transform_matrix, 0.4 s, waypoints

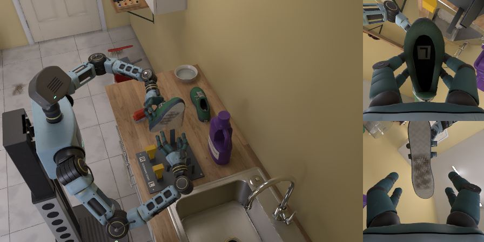R 494 -178 1195, 9 97 23, -86 -4 51, 96, tips 19 -56 131, 19 56 131, -19 56 131, -19 -56 131. L 484 -35 1180, -9 -96 -27, 89 4 -45, 48, tips 19 33 130, 19 -31 131, -19 -30 131, -19 36 131. Base. Camera 209 -1059 2325, 24 63 -74, 94 -35 1
right matrix: -0.502 -0.860 0.088 0.494 0.245 -0.044 0.969 -0.178 -0.829 0.508 0.232 1.195; gripper: 0.096; thumb: 0.019 -0.056 0.131; index: 0.019 0.056 0.131; middle: -0.019 0.056 0.131; ring: -0.019 -0.056 0.131
left matrix: -0.439 0.894 -0.095 0.484 0.283 0.037 -0.958 -0.035 -0.853 -0.447 -0.269 1.180; gripper: 0.048; thumb: 0.019 0.033 0.130; index: 0.019 -0.031 0.131; middle: -0.019 -0.030 0.131; ring: -0.019 0.036 0.131
base: 0.000 0.000 0.000

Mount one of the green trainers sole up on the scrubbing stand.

right matrix: -0.499 -0.862 0.089 0.506 0.265 -0.054 0.963 -0.095 -0.825 0.504 0.255 1.216
left matrix: -0.480 0.873 -0.081 0.484 0.249 0.046 -0.968 -0.043 -0.841 -0.485 -0.239 1.181; gripper: 0.033; thumb: 0.019 0.011 0.124; index: 0.019 0.004 0.117; middle: -0.019 0.004 0.117; ring: -0.019 -0.002 0.119
